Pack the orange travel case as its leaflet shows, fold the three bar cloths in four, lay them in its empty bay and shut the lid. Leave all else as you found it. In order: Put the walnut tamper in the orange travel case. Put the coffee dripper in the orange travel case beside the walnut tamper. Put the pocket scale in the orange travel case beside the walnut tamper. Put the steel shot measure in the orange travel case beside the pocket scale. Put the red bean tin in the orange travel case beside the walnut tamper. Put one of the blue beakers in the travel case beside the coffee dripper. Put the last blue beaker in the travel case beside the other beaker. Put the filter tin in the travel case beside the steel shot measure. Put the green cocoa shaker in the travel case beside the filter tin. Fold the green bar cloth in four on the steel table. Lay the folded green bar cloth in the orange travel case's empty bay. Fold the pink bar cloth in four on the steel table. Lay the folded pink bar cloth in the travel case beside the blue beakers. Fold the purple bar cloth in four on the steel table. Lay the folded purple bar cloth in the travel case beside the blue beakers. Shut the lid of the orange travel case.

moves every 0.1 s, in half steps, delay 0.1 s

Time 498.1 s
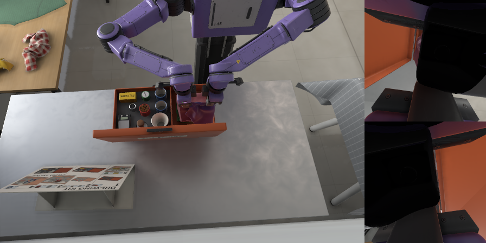C567 R496725364508600500505500400003e428681417 L521725365492600501495499600002e595643403

hold
hold
hold
hold
hold
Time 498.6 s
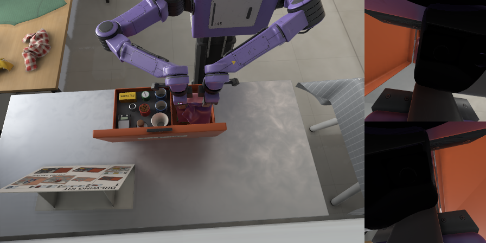C567 R495725364508600500505500400003e427681418 L519725365492600500495499600002e593644403

L502500498
R502502498 L502502496
R504502496 L502502494
hold
hold
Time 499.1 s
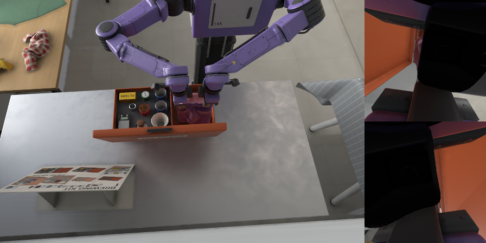C567 R495725363508600500505500400003e428681417 L519725364492600500495499600002e593644403

hold
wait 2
R500500500
hold
hold
R500504502 L502506502
